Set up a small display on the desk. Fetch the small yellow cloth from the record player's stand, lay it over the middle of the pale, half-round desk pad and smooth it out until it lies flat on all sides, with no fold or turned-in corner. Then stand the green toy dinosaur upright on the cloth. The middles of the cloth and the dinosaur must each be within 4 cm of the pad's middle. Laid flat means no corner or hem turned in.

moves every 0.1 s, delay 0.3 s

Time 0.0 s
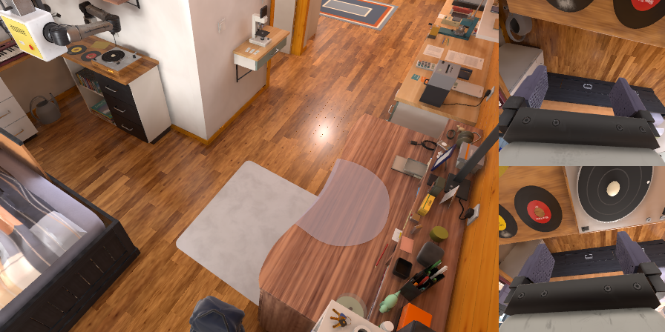C549 R193793863500600500585500448094e257754812 L107802871500600500585500448094e030780859

hold
R507500496 L506503505500499500500e505500506
R517500490501501500500 L514507513500497500500e512501513
R530500482501502499500 L525513523500495500500e522504521
R539500476501503499500 L532517530500494500500e529506525
R543500473501503499500 L536519534500494500500e533506527
R544499473501503499500 L536519535500493500500e533503526
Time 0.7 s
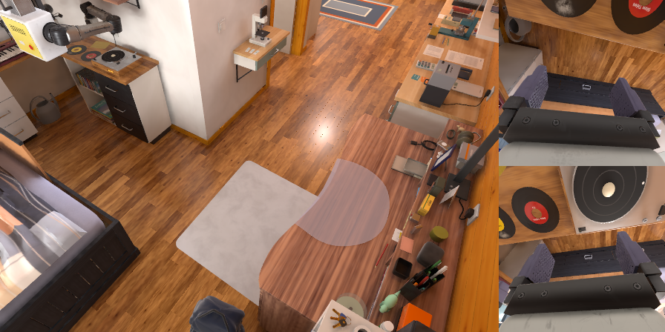C549 R198793860500600501585500447094e260754810 L110804875500600500587500450094e032780862

R544499473501503499500 L536520535501493500500e534501525
R544500473501503499500 L536519535501493499500e536507520
R544500472501503499500 L537519535501493499500
R544500472501503499500 L537520535500493499500
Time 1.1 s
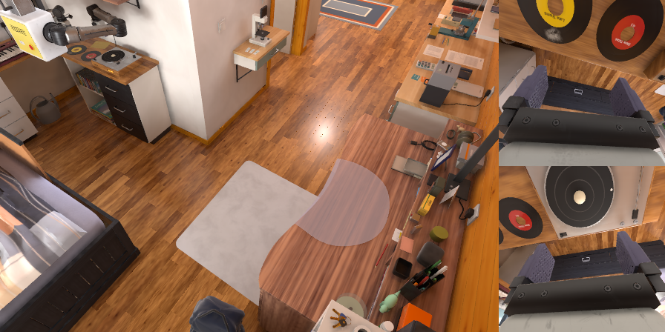C549 R215793849502600503582500443094e272754795 L125812889499600499591500458094e045782872

R544500472501503498500 L537520535500493500500
R544500473501503498500 L537520535500493500500
R544500473501503499500 L536520535501493500500
R544500472501503499500 L536520535501493500500
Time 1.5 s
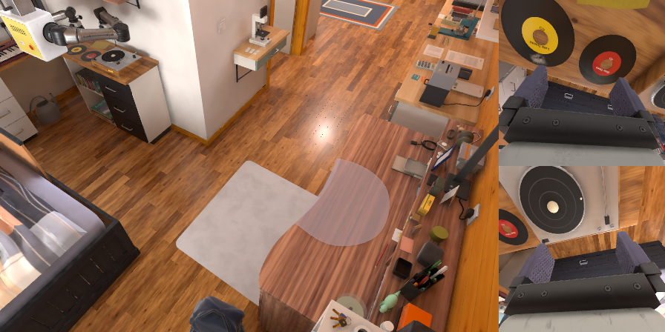C549 R233793837503600504580500440094e283753775 L140820903500600499595500468094e061787879

R539500475 L532518531501494500500
R531499481501502499500e504492466 L526514525501495499500
R520500488e502493478 L516509516
Re500498492 L507504507500498500500
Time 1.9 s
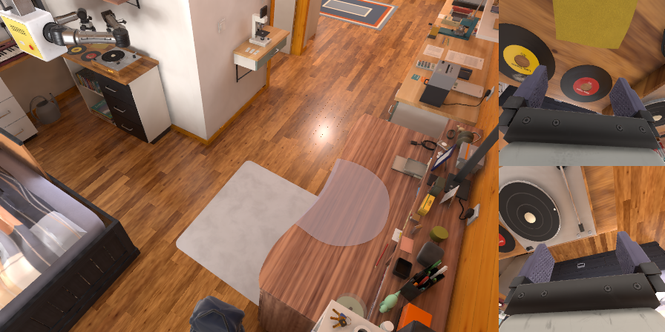C549 R251793826505600506577500437094e288752754 L155828917499600499597501477094e080791883

L501501501500499500500
hold
hold
hold
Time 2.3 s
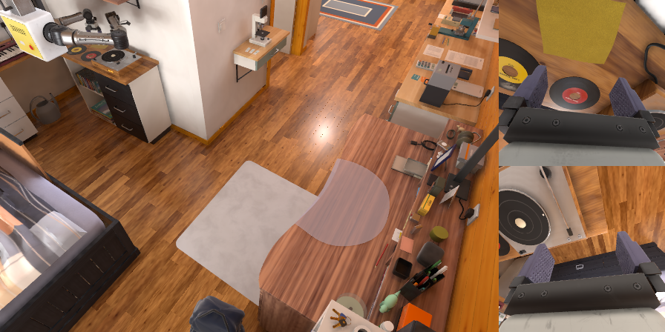C549 R258792821506600506577500436094e289750744 L161831922499600500598500481094e090792884

L504506504500500500460
L508514508500500500460
L513522512500500500460
L515526515
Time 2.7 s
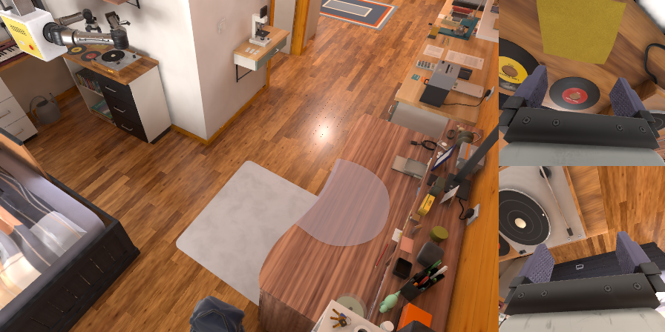C549 R258792821506600506576500436094e289751744 L161831923500600500598500481094e090792884

L514529514500500500460
L511530511501500500460
L506529506501500500460
L502526503500500499466
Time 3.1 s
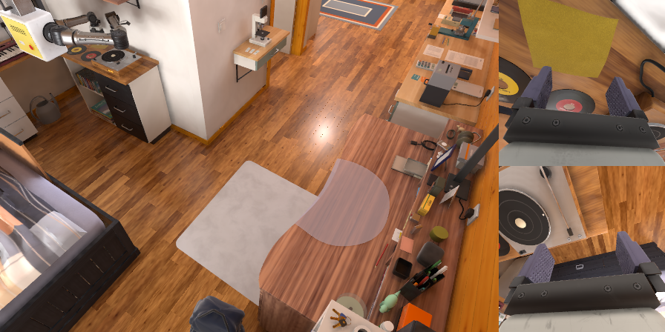C549 R258792821506600506576500436094e289751744 L167841928500600499598500481077e097793883

L500523501
R500500500 L500519500
L500516500501500500500
L500512500
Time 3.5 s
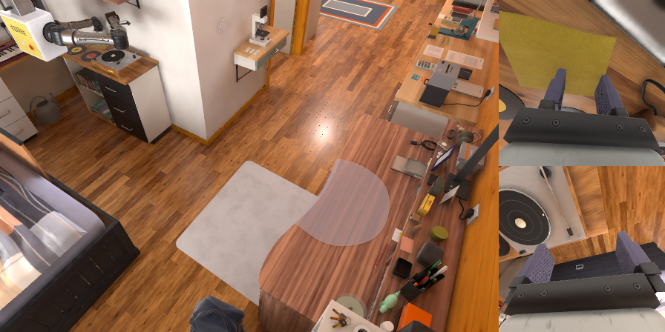C549 R258792821506600506576500436094e289751744 L169852930500600499598500481041e104795881

L500507500
hold
hold
hold
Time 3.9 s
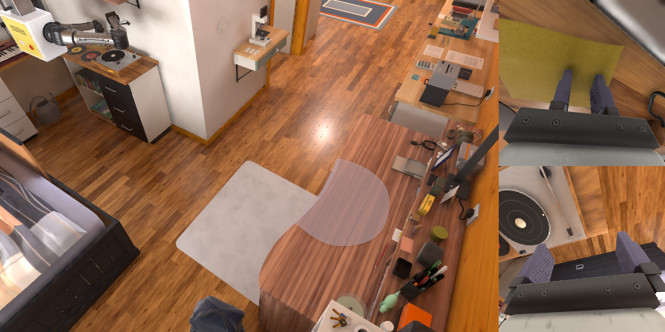C549 R258792821506600507576500436094e289751744 L169858930500600500598500481030e106797880

L499503499500500500490
L499503499500500500490
L497503500500500500490
L495503500500500500490
L494503500500500500490
L493503500500499500491
L494503500499499500495
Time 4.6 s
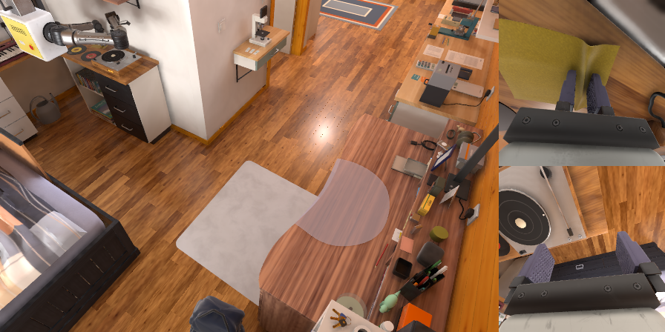C549 R258792822506600507576500436094e289751744 L168858931500600500598500481019e106797880

L494503500499500501495
L495503499
L495503499
L495503499500500500500
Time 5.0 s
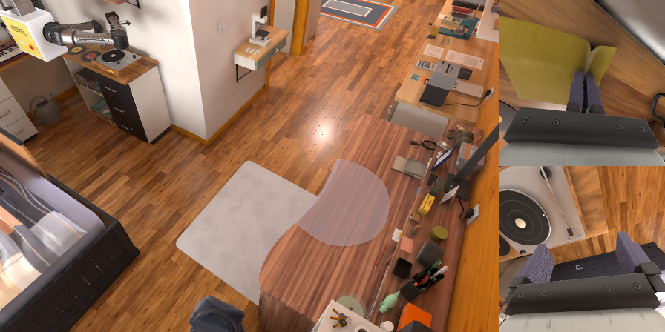C549 R258792822506600507576500436094e289751744 L166858931500600500598500482002e104797880

L496502499
hold
R500500498 L497500499
R504500488500501500500 L495491499
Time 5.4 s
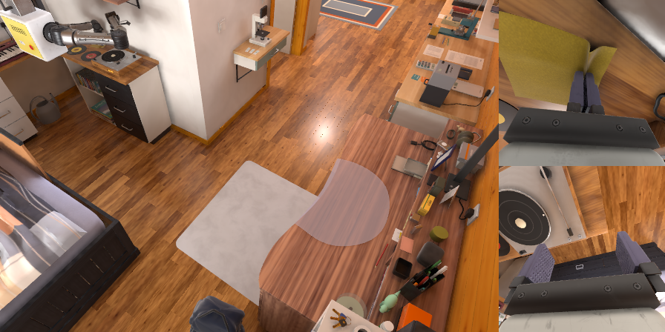C549 R258792822506600507576500436094e289751744 L165858931500600500598500481002e103797880

R508500475 L493479499e486492506
R512500462501502499500 L492466498e480488508
R515500455501503498500 L490458495
R516500451501503499500 L489452492
